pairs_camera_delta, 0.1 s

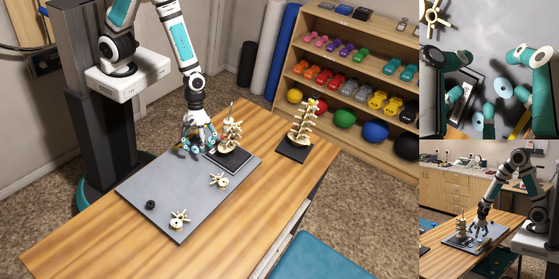R -47 20 1203, 4 92 39, -33 -35 88, 78, tips 0 -47 147, 45 -15 146, 27 38 147, -28 38 146, -44 -14 146. Base. Camera 921, 8 -73 -68

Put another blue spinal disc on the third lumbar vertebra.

position x=-3 y=+16 z=+16 rotation rx=-0.2 ry=+1.4 rz=+1.4 grip=+1 thumb thumb_x=+0 thumb_y=+0 thumb_z=+0 index index_x=+0 index_y=+0 index_z=+0 middle middle_x=+1 middle_y=+1 middle_z=-1 ring ring_x=+0 ring_y=+0 ring_z=+0 little little_x=+0 little_y=+0 little_z=+0 | base forward=+0 left=+0 turn_left=+0.0
